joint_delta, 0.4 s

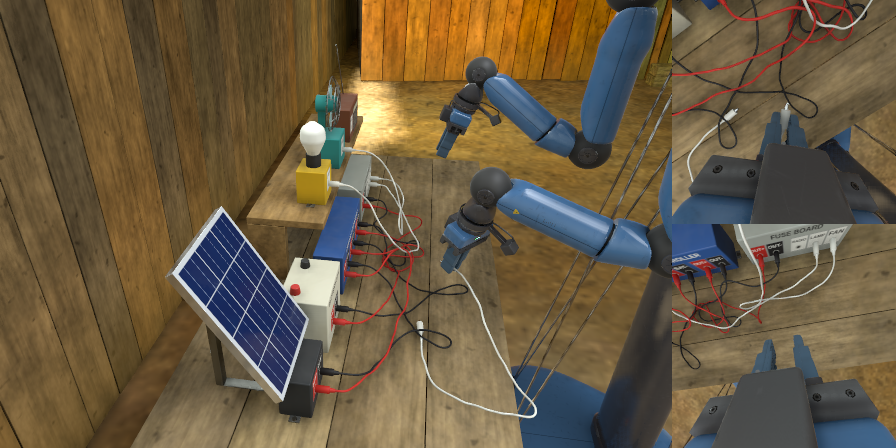R joints 17 -5 130 6 -106 -15, 428 -300 212, 33 0 -94, 1 -100 0, 28. L joints -16 -11 117 8 -90 -25, 401 90 110, 22 -20 -95, -68 -73 0, 12. Torso joints 752. Base. Camera 486 1046 769, 15 -84 -51, -99 -17 -1

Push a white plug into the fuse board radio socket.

R501500499501500499500 L286577423361512956488 B500500500
